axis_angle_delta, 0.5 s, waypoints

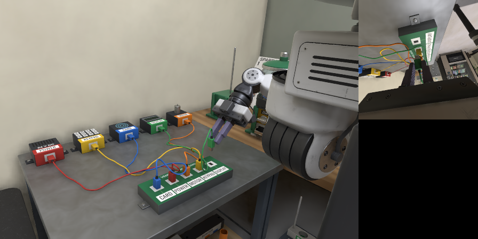R 538 -112 962, -1 71 -70, -100 -1 0, 18. Base. Camera 75 409 1286, 72 -59 -36, -62 -78 3

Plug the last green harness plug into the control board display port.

position: -0.2 -0.1 -3.0; rotation: -0.77 -0.62 -0.11 0.5; gripper: 0.0
base: 0.0 0.0 0.0
